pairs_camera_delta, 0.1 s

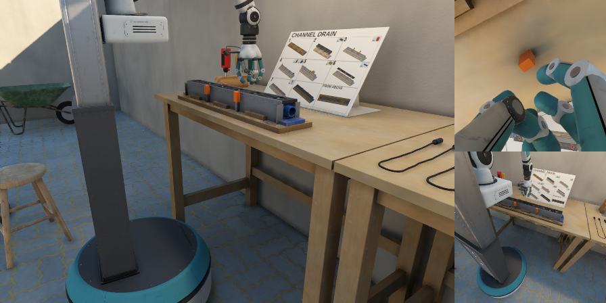R 93 -310 1304, 1 94 34, 72 -24 65, 32, tips 0 28 100, 23 -8 147, 7 10 139, -19 26 146, -23 -7 147. Base. Camera 1100, -1 -94 -34

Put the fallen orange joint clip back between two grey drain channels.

grip=+14 thumb thumb_x=+0 thumb_y=+0 thumb_z=+0 index index_x=+1 index_y=+0 index_z=+1 middle middle_x=+7 middle_y=+9 middle_z=+6 ring ring_x=-8 ring_y=+10 ring_z=+3 little little_x=+0 little_y=+0 little_z=+0 | base forward=+0 left=+0 turn_left=+0.0
